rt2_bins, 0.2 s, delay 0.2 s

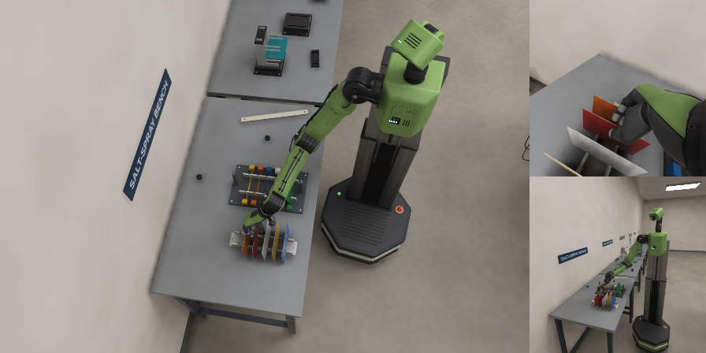R 536 -445 114, 27 16 -95, 23 -97 -10, 15, tips 15 32 125, 21 61 125, 4 61 125, -12 62 122. Base. Camera 1069 -81 1881, -40 -21 -89, -32 95 -8

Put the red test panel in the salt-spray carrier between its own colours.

0 128 129 125 129 129 128 244 128 131 128 128 126 128 128 125 128 128 125 128 128 128 128
